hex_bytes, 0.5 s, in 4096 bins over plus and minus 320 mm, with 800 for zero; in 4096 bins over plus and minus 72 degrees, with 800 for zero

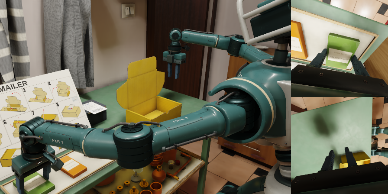R 154 438 1354, 1 100 -1, 77 -1 -64, 33. L -330 572 673, -20 97 15, -62 0 -79, 73. Base. Camera 1359, 1 38 92, 100 -2 0

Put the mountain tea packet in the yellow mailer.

800800800800800800B457C67C570E8008008005F5800800800
